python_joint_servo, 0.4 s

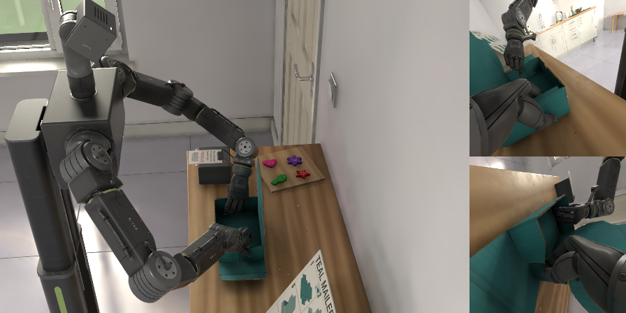R joints 42 48 -80 104 48 -27 -37, 458 -104 38, 48 -1 -88, 2 100 0, 0, tips 10 34 104, 14 43 105, 6 38 52, -8 36 47, -18 35 43. L joints 44 37 -72 77 106 -65 -64, 409 108 27, -34 -7 -94, 2 100 -8, 6, tips 11 -29 105, 18 -47 105, 4 -47 105, -11 -47 101, -23 -46 92. Torso joints 890. Base. Camera 363 -1424 1397, 4 80 -60, 100 -6 -2
right.servo_j([0.730, 0.845, -1.404, 1.813, 0.843, -0.467, -0.644])
right.gripper.move(0.000)
right.move_thumb(0.010, 0.034, 0.104)
right.move_index(0.014, 0.043, 0.105)
right.move_middle(0.006, 0.038, 0.052)
right.move_ring(-0.008, 0.036, 0.047)
right.move_little(-0.018, 0.035, 0.043)
left.servo_j([0.776, 0.640, -1.264, 1.343, 1.846, -1.141, -1.115])
left.gripper.move(0.006)
left.move_thumb(0.011, -0.029, 0.105)
left.move_index(0.018, -0.047, 0.105)
left.move_middle(0.004, -0.047, 0.105)
left.move_ring(-0.011, -0.047, 0.101)
left.move_little(-0.023, -0.046, 0.092)
torso.move(0.890)
base.move(0.000, 0.000, 0.000)

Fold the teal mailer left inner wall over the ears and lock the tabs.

right.servo_j([0.734, 0.831, -1.420, 1.781, 0.862, -0.458, -0.663])
right.move_thumb(0.019, 0.070, 0.081)
right.move_index(0.023, 0.006, 0.078)
left.servo_j([0.774, 0.625, -1.264, 1.316, 1.847, -1.143, -1.126])
left.gripper.move(0.000)
left.move_thumb(0.013, -0.041, 0.101)
left.move_index(0.018, -0.042, 0.103)
left.move_middle(0.003, -0.047, 0.105)
left.move_ring(-0.010, -0.045, 0.100)
left.move_little(-0.023, -0.044, 0.091)
